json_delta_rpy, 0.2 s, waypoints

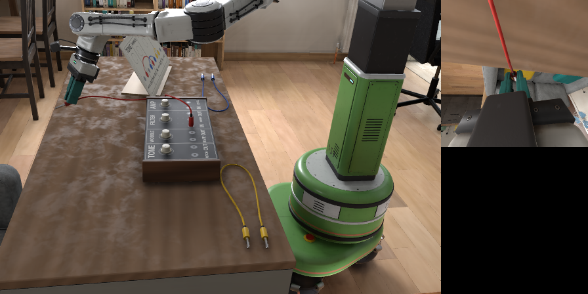R 928 185 92, 38 17 -91, -44 90 -1, 13. Base. Camera 667 1435 655, -13 -85 -50, -99 12 6

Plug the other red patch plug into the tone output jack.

{"arm": {"position": {"x": -25.0, "y": 14.5, "z": 25.1}, "rotation": {"roll": -2.6, "pitch": 6.2, "yaw": 12.9}, "grip": 0.00}}
